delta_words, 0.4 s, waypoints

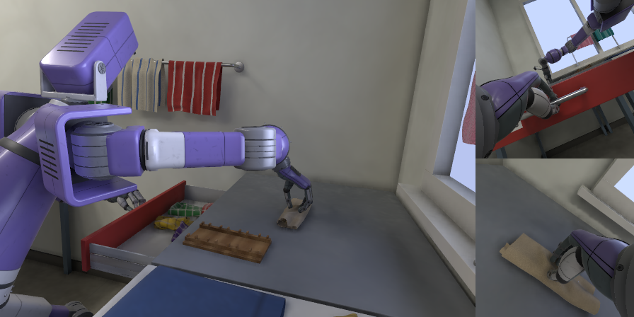R 210 347 939, 0 100 7, 96 2 -27, 18, tips 15 30 124, 21 63 126, 4 63 125, -12 63 122. L -346 460 1065, 64 62 -46, -62 77 18, 0, tips 14 -46 123, 21 -55 125, 4 -51 123, -12 -48 120. Base. Camera 1157, 1 21 98, 100 -6 0

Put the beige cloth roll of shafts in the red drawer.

R right 8 down 4 near 2 tipaway 0 open 2t500500500i500500499m500505503r500500500 L up 2 tipaway 0t501484493i499507498m501502500r500500500 B500500500
